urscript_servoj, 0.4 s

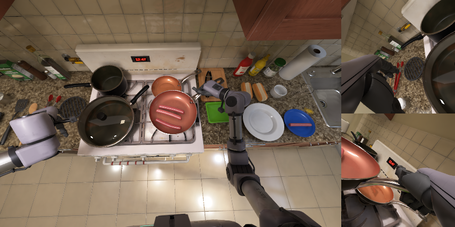R joints 14 12 105 51 -68 -34, 574 -195 189, 28 33 -90, 68 59 43, 0, tips 54 100 77, 21 41 67, 5 44 64, -12 45 58, -29 47 66. L joints -30 102 137 33 -80 94, 401 465 294, -14 28 -95, -86 -51 -3, 96, tips 15 12 123, 26 -105 124, 5 -106 125, -16 -106 122, -40 -102 103. Torso joints 728. Base. Camera 216 -3 817, 36 -2 -93, -6 -100 0
servoj([0.2442, 0.2060, 1.8272, 0.8984, -1.1889, -0.6016]) # right
rq_move(255) # right
set_thumb([0.054, 0.100, 0.077]) # right
set_index([0.021, 0.041, 0.067]) # right
set_middle([0.005, 0.044, 0.064]) # right
set_ring([-0.012, 0.045, 0.058]) # right
set_little([-0.029, 0.047, 0.066]) # right
servoj([-0.5286, 1.7827, 2.3982, 0.5752, -1.3929, 1.6350]) # left
rq_move(0) # left
set_thumb([0.015, 0.012, 0.123]) # left
set_index([0.026, -0.105, 0.124]) # left
set_middle([0.005, -0.106, 0.125]) # left
set_ring([-0.016, -0.106, 0.122]) # left
set_little([-0.040, -0.102, 0.103]) # left
set_torso([0.728])
set_base([0.000, 0.000, 0.0000])

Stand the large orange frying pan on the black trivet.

servoj([0.1728, 0.3691, 2.0065, 0.7495, -1.0960, -0.1832]) # right
set_index([0.022, 0.044, 0.062]) # right
set_middle([0.005, 0.046, 0.059]) # right
set_ring([-0.012, 0.047, 0.056]) # right
set_little([-0.029, 0.047, 0.065]) # right
servoj([-0.5329, 1.7899, 2.3974, 0.5747, -1.3897, 1.6420]) # left
